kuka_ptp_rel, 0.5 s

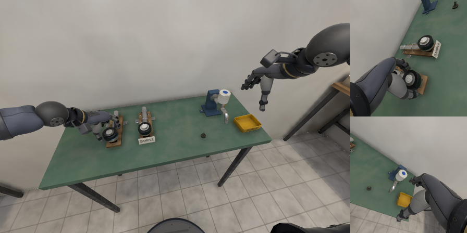R joints -5 121 14 124 93 -51 48, 467 -323 1104, 0 0 -100, 100 0 0, 96, tips 15 -12 123, 21 106 124, 4 106 125, -13 107 122, -28 104 102. L joints 109 63 -124 114 79 -35 19, 514 230 925, 0 0 -100, -80 60 0, 66, tips 15 -6 125, 23 -88 125, 6 -87 125, -10 -40 66, -21 -39 59. Torso joints 675. Base. Camera 130 -10 1388, 69 -8 -72, -12 -99 0

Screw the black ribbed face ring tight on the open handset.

R: PTP_REL {A1 -0.18, A2 -0.10, A3 -0.21, A4 0.12, A5 -0.42, A6 0.25, A7 0.22}
L: PTP_REL {A1 -8.76, A2 -6.23, A3 10.42, A4 7.25, A5 -27.12, A6 -31.95, A7 62.87}
L: GRIP(66.2)
SET_torso({t1 2.2})
